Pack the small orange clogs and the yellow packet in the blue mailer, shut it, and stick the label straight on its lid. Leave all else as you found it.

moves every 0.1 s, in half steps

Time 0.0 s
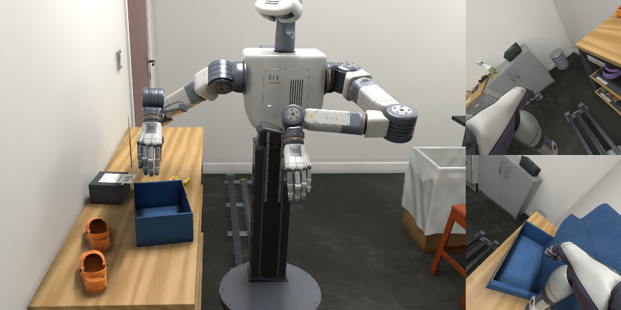C520 R442637597500600500505500400096t515488623i521606624m504606625r487607622l472604602e428622695 L547644569500600500495500600096t515512623i521394624m504394625r487393622l472396602e629596588

hold
hold
Li501500500r500511501l500502501
Li502500500m501500500r500542494l502524507
Li502500500m502500500r502563467l506554496
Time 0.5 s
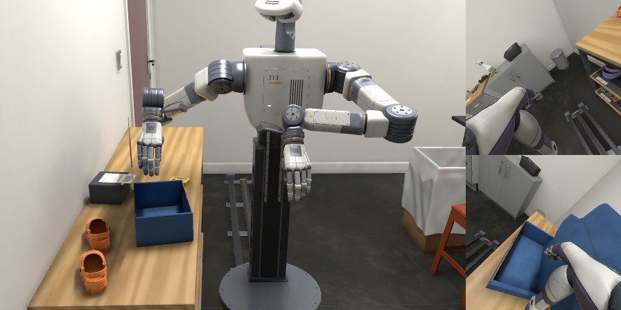C520 R442637597500600500505500400096t515488623i521606624m504606625r487607622l472604602e428622695 L547644569500600500495500600096t515512623i522395624m505394625r487424620l473411608e629596588

Lr503550448l507561468
Ll505538455
Ll501511465
Ll500500486
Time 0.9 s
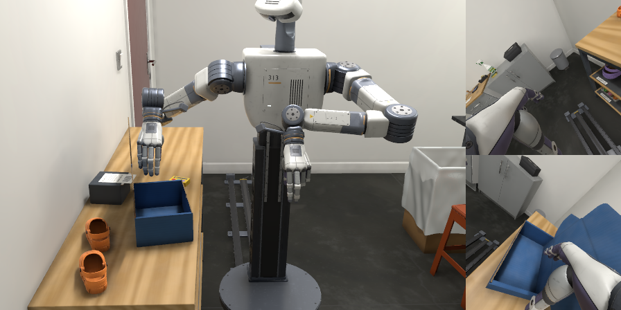C520 R442637597500600500505500400096t515488623i521606624m504606625r487607622l472604602e428622695 L547644569500600500495500600096t515512623i523394624m506394625r490460571l478462564e629596588

Lr500499495l501500495
Ll501499497
Ri501500500r500489501l500498501 Ll500499497
Ri502500500m501500500r500458494l502476507 Lr500500499l500499499
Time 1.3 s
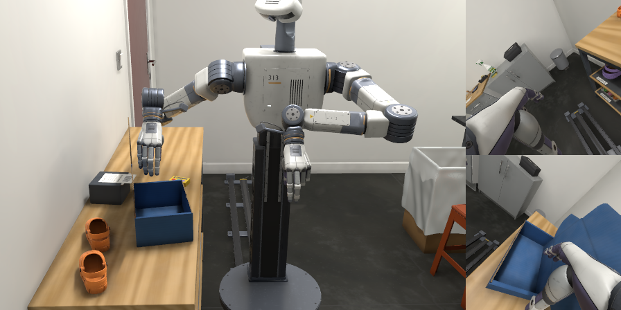C520 R442637597500600500505500400096t515488623i522605624m504606625r487599622l472602603e428622695 L547644569500600500495500600096t515512623i523394624m506394625r490459566l479461560e629596588

Ri502500500m502500500r502437467l506446496
Rm502500500r503450448l507439468
Rl505462455
Rl501490466
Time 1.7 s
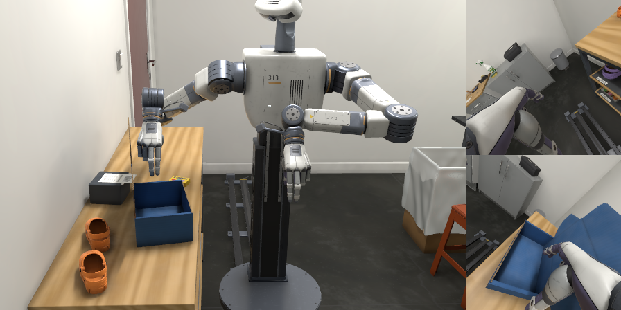C520 R442637597500600500505500400096t515488623i523606624m506606625r490540572l479537570e428622695 L547644569500600500495500600096t515512623i523394624m506394625r490459566l479461560e629596588

Rl500501484
Rr500501495
R505502507504498495500l501500497 L507496495501504498500
R512506517509494489500r500500498 L516492490501508496500
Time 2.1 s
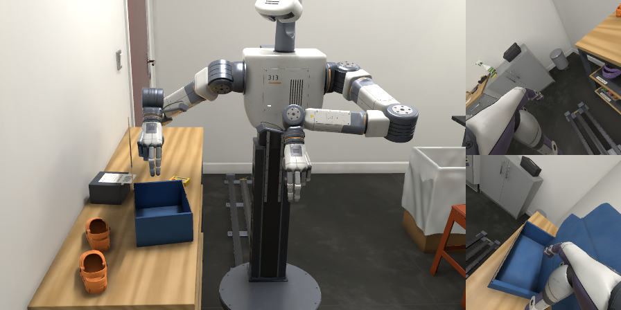C520 R443637598502600501506501400096t515488623i523606624m506606625r490540567l479539560e428622695 L548644569501600501496499600096t515512623i523394624m506394625r490459566l479461560e629595588

R518506528517490483500r500500499 L525484482499514494500
R522506536521488478500 L531480479501518493500
R526502540520486475500 L536476475501520493500
R527500543519484474500 L538476477501520493500
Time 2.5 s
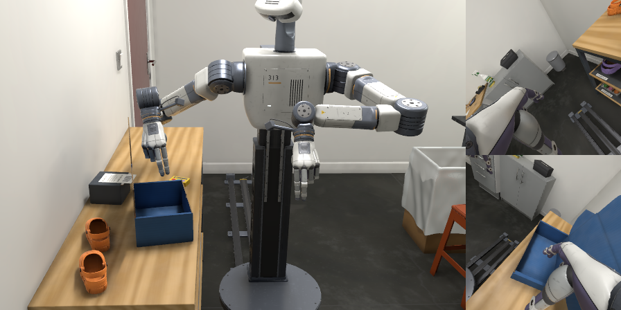C520 R448638606516597515516512402096t515488623i523606624m506606625r490540566l479539560e428621696 L554639564506600500509499600096t515512623i523394624m506394625r490459566l479461560e636591590

R525494542519482474500 L536474478501522493500
R525488542517482473500 L535472480498522493500
R523484538515484476500 L532474480498520493500
R519484534514484477500 L528476482497516495500
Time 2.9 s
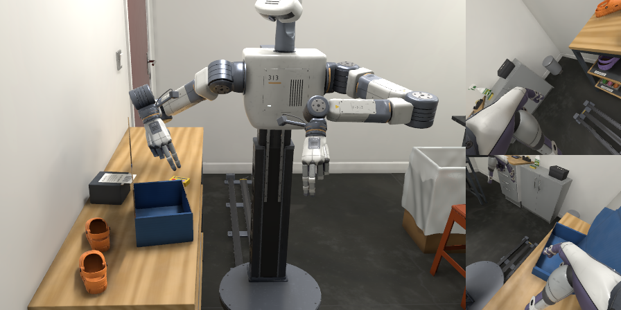C520 R453635615530591528530519407096t515488623i523606624m506606625r490540566l479539560e428620697 L561634560511599498523499597096t515512623i523394624m506394625r490459566l479461560e645586593

R512488523510488485500 L520484488498510496500
L509492495
hold
hold
hold
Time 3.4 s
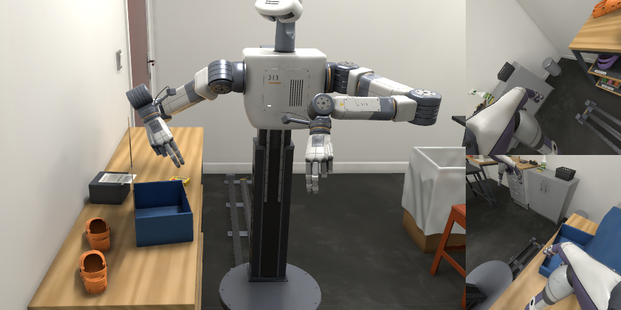C520 R455634617534588533535520409096t515488623i523606624m506606625r490540566l479539560e428620697 L563633559512599497526500597096t515512623i523394624m506394625r490459566l479461560e647584594

R500496500 L500494500e498486499
R500482500e500480503 L500482500e500474500
R500464500e500462503 L500464500e502460501
R500450500e499452502 L499450502e502454501
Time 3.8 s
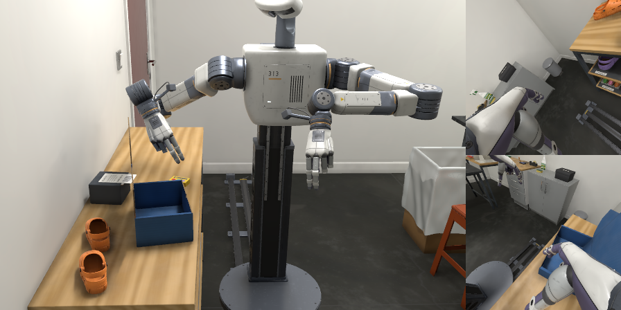C520 R454629617534588533535520409096t515488623i523606624m506606625r490540566l479539560e427616697 L563627559512599497526500597096t515512623i523394624m506394625r490459566l479461560e647580594

R500442500e498450499 L500442500e500448500
R500442500e498452499 L500444500e500448500
R500450500e502452501 L500450500e502450501
R500464500e505454507 L500464500e502456501
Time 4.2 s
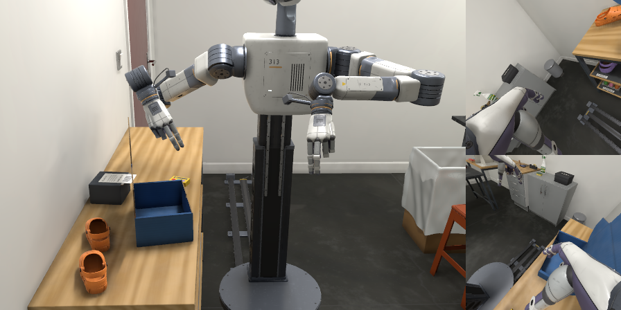C520 R454618617533588533535520409096t515488623i523606624m506606625r490540566l479539560e427606697 L563616559512599497526500597096t515512623i523394624m506394625r490459566l479461560e647569594

Re503472505 L500484500
hold
hold
hold
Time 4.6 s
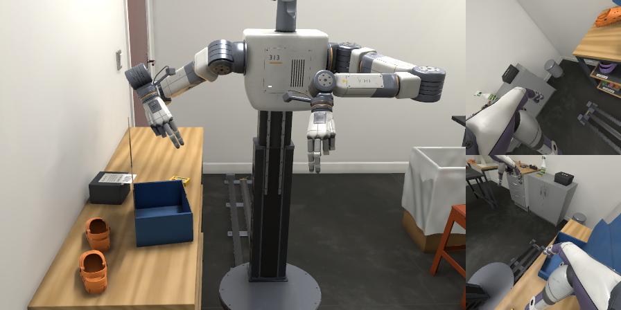C520 R455617617534588533535521409096t515488623i523606624m506606625r490540566l479539560e428602697 L563616559512599497526500597096t515512623i523394624m506394625r490459566l479461560e647566594

R500498500 L500498500
hold
B501500499
B503500494
B506500488
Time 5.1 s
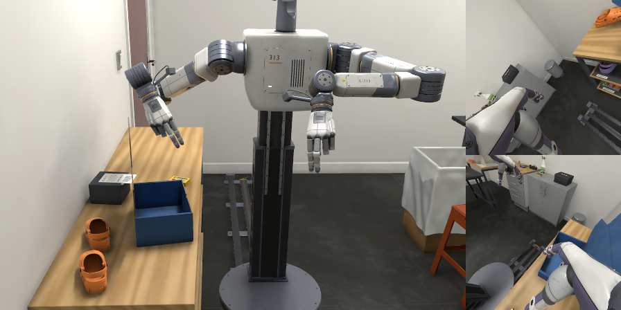C520 R454617617534588532534520408096t515488623i523606624m506606625r490540566l479539560e428602697 L563615559512599497526500596096t515512623i523394624m506394625r490459566l479461560e647566593

B510500480
B514500473
B517501467
B521501460
